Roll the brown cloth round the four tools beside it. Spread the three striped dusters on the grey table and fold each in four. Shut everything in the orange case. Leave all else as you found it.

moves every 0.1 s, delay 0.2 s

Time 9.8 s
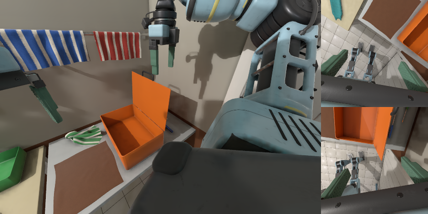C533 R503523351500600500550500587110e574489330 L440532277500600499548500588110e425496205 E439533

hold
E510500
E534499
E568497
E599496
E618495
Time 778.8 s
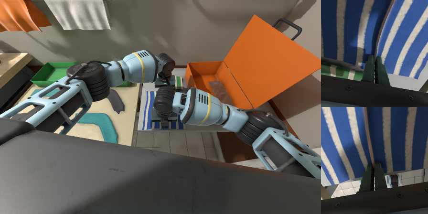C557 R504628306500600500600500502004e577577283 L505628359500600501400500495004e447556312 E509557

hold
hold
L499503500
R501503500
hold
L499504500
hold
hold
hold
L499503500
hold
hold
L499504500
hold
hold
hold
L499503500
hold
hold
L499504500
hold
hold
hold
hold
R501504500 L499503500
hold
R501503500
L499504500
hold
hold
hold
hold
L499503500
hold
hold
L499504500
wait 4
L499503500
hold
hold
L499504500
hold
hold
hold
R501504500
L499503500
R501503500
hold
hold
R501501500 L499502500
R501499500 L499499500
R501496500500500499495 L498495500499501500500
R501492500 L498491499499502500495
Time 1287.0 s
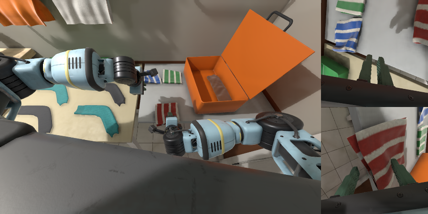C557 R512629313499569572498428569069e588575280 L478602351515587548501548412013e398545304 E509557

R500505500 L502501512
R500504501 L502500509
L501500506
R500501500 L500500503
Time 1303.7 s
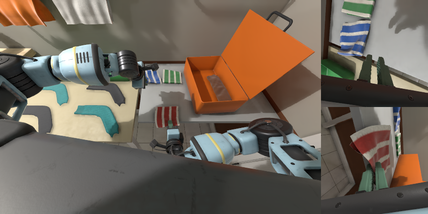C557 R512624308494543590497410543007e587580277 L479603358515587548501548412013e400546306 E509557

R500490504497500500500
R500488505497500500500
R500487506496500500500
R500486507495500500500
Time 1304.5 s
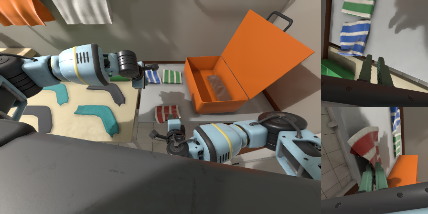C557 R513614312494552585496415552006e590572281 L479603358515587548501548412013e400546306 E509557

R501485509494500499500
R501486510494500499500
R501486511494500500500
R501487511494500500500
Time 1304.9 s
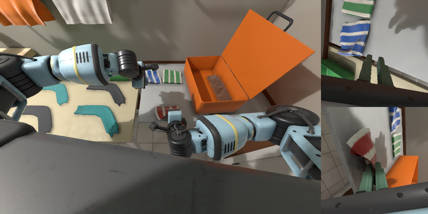C557 R513608316494559580495419559006e591567282 L479603358515587548501548412013e400546306 E509557

R501486512494500500500e502484505
R501487512493500500500
R501486512493500500500
R502487512493500500500
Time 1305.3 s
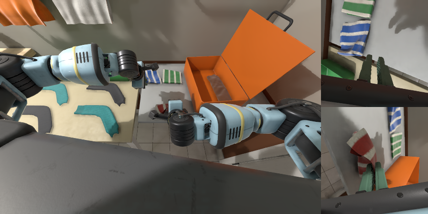C557 R513602321494566575495425566006e593560284 L479603358515587548501548412013e400546306 E509557

R502487512494500499500
R503487512494500499500
R503487513494500500500
R504488513494500500500
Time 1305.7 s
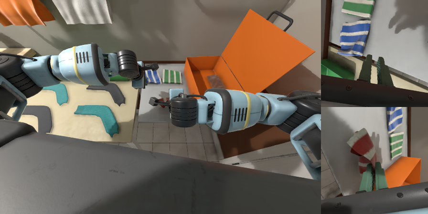C557 R514597326495573568494431573006e593555285 L479603358515587548501548412013e400546306 E509557

R504488513494500500500
R505488513494500500500
R505489512494500500500
R504491511495500500500
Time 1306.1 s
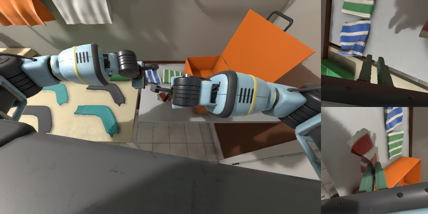C557 R516591332495579562494438578006e594551286 L479603358515587548501548412013e400546306 E509557

R502493509496500500500
R501495505
R501497502e500494501
hold
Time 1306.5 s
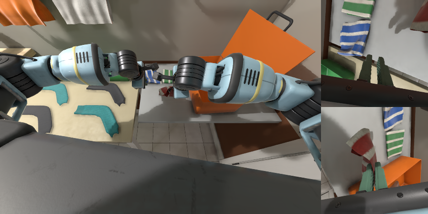C557 R517588336495583556494444582006e593548287 L479603358515587548501548412013e400546306 E509557

hold
R500501500499500500500
hold
R500500500
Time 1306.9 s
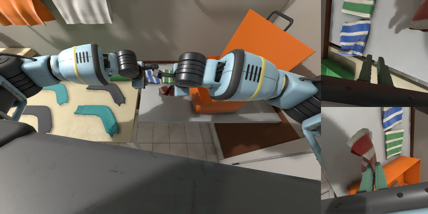C557 R517587336495583556494444582006e594547287 L479603358515587548501548412013e400546306 E509557

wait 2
R501498502
R503495503
R506490506
R508486508
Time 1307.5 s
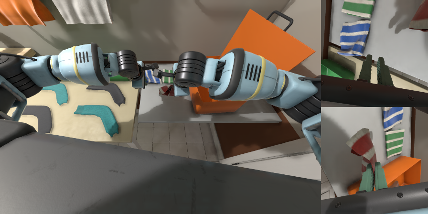C557 R517587337496583556494444583006e594547287 L479603358515587548501548412013e400546306 E509557

R509482511
R510480512
R511479513
R512480513501501499500
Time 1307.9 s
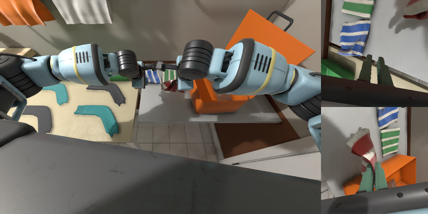C557 R521580341496583556494444583006e596543286 L479603358515587548501548412013e400546306 E509557

R514482514
R516485515501500500500
R518488518
R519491519501500500500
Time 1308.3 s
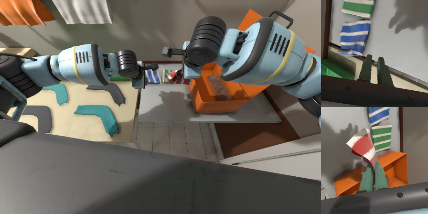C557 R527572347497582557494443582006e598539285 L479603358515587548502548412013e400546306 E509557

R520493519502500500500
R521494520
R521494520501499500500
R521494520502499500500e507495496
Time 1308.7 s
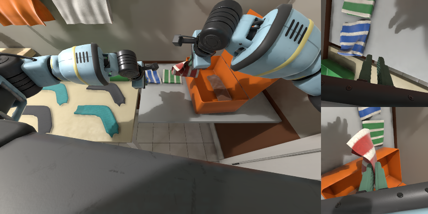C557 R535568355496581559494441581006e601538284 L479603358515587548501548412013e400546306 E509557

R520496520
R520498521502500501500
R519500522502500501500
R519501522502500500500
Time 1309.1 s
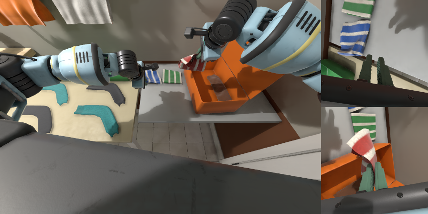C557 R544566364496580560493440579006e604537283 L479603358515587548502548412013e400546306 E509557

R518502522502500500500
R518503522502500500500
R518503523502500500500
R517504522502499500500
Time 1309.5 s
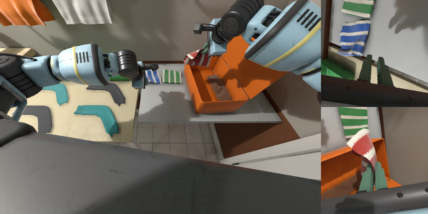C557 R552566374495578563494437578006e603538283 L479603358515587548501548412013e400546306 E509557

R517505522502499500500
R515506521503500500500
R512508520
R508511518502500500500
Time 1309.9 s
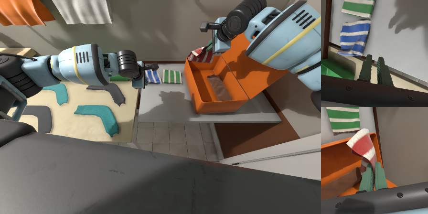C557 R559568384495576565493435576006e601540284 L479603358515587548501548412013e400546306 E509557

R505514516503500501500
R503517515
R502517515502500500500
R501516514503500500500
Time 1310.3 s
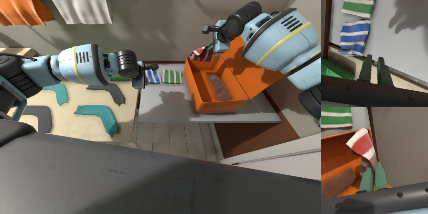C557 R563573392494574567493432573006e597543286 L479603358515587548501548412013e400546306 E509557

R501517512
R500516510502500500500e491504503
R500516507
R500515505
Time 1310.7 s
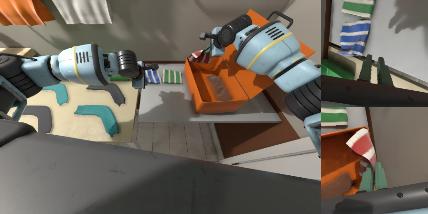C557 R563580398494571570493430571006e592546288 L479603358515587548501548412013e400546306 E509557

R500516504501500500500
R501515504
R500514503
R500511502501500500500
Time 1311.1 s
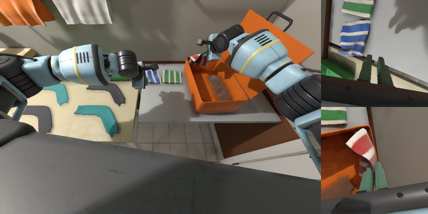C557 R563587400494570571493429570006e590549288 L479603358515587548501548412013e400546306 E509557

R499508501
R501505501
R500502501
hold
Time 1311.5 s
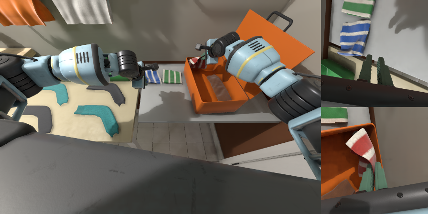C557 R563592401494570572493428569006e588551288 L479603358515587548501548412013e400546306 E509557

hold
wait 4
R501502499
R501504499
R501507499501500501500
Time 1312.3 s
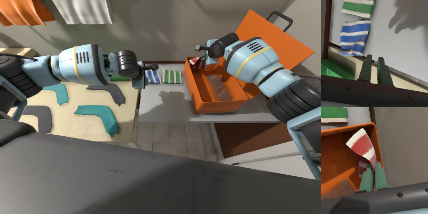C557 R563592401494570572493428569006e588551288 L479603358515587548501548412013e400546306 E509557

R501509498502500501500
R502511498502500500500
R501511498502500500500
R501512497502500501500
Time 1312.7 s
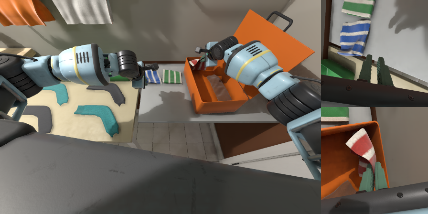C557 R564595400493568573494427568006e590554287 L479603358515587548501548412013e400546306 E509557

R502512496502500501500
R502510496502500500500
R501510494502500500500
R501510493
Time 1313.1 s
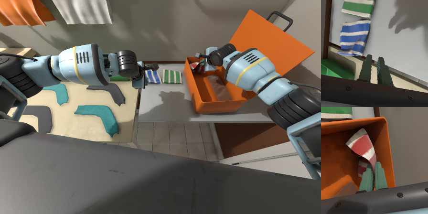C557 R564600399493566575494425566006e592557285 L479603358515587548501548412013e400546306 E509557

R502510493
R501510493
R501510493
R501510492499501500500
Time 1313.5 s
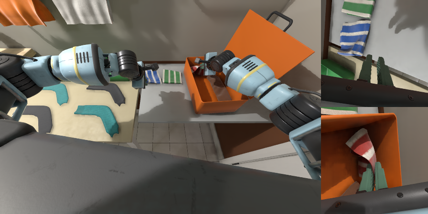C557 R565605396493565575494424565006e596560283 L479603358515587548501548412013e400546306 E509557

R501510491498501500500
R501510492498500500500
R501510492497500500500
R500510492497500499500
